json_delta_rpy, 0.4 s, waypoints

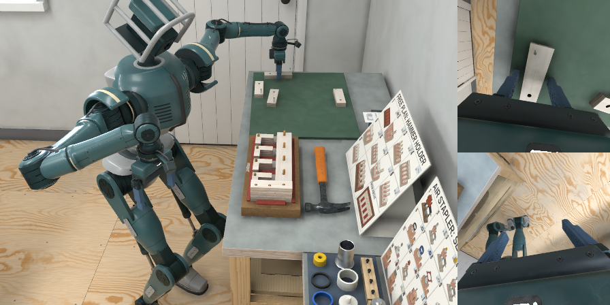R 344 -338 1042, 0 0 -100, 0 -100 0, 110. L 78 757 891, -1 0 -100, 56 -83 0, 58. Base. Camera 1142 -1074 1899, -49 66 -56, 81 58 -3

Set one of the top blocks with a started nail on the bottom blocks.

{"right": {"position": {"x": 0.0, "y": -0.2, "z": -0.3}}, "left": {"position": {"x": 0.6, "y": 0.0, "z": -1.9}, "rotation": {"roll": 0.0, "pitch": -0.1, "yaw": 0.0}, "grip": 0.25}}
